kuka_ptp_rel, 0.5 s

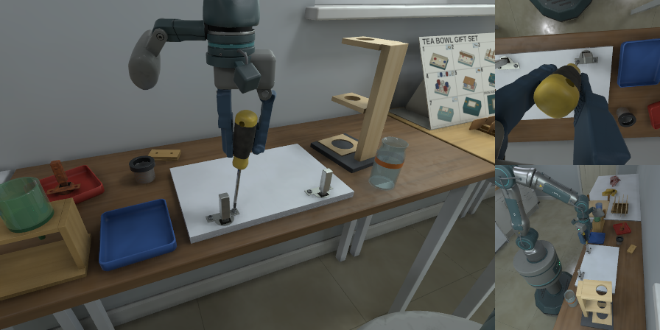R joints -4 6 120 0 54 33, 441 29 164, 1 0 -100, 49 87 0, 30. Torso joints 55. Base. Camera 88 210 378, 73 -43 -53, -50 -86 1

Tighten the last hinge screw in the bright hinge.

PTP_REL {A1 0.74, A2 0.36, A3 -0.33, A4 0.38, A5 0.19, A6 -59.88}
GRIP(20.4)
